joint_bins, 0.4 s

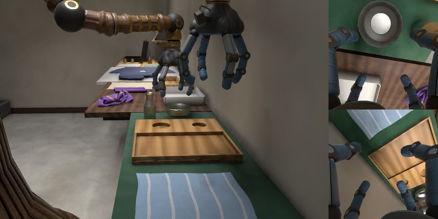R joints 67 78 -102 98 76 -80 -57, 650 -441 1050, 0 0 -100, 0 100 0, 115, tips 0 -72 179, 62 0 179, 0 62 179, -62 0 179. L joints -59 46 77 80 -45 -92 29, 694 61 919, -1 1 -100, -71 -70 0, 142, tips 0 83 179, 78 0 179, 0 -78 179, -78 0 179. Torso joints 543. Base. Camera 334 -1105 1159, 26 93 -26, 96 -26 1

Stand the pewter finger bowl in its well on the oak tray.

128 128 128 128 128 128 128 117 128 140 128 125 128 128 128 125 128 131 128 128 124 129 119 107 128 138 117 185 128 128 128 128 128 128 128 128 128 128 128 128 128 128 128 128
